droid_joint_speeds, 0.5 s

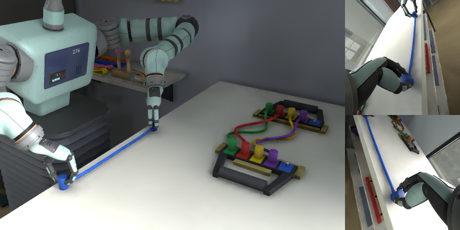R joints 81 108 -79 127 97 -37 23, 472 -325 27, 0 0 -100, 87 50 0, 14, tips 13 24 104, 20 52 105, 5 51 105. L joints 99 60 -81 125 79 -60 64, 473 35 25, 0 0 -100, -64 77 0, 14, tips 13 -25 104, 20 -52 105, 4 -52 105. Torso joints 136. Base. Camera 1070 -742 516, -50 75 -43, 83 56 0

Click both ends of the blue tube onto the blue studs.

[0.25, 0.00, 0.27, -0.04, 0.48, -0.49, 0.09, 1.00, -0.004, -0.016, 0.009, 0.002, 0.008, 0.003, 0.000, 0.008, 0.004, 0.29, 0.18, 0.12, -0.05, 0.57, -0.09, -0.24, 1.00, -0.004, 0.015, 0.009, 0.002, -0.007, 0.004, 0.001, -0.005, 0.002, 0.000, 0.000, 0.000, 0.000]
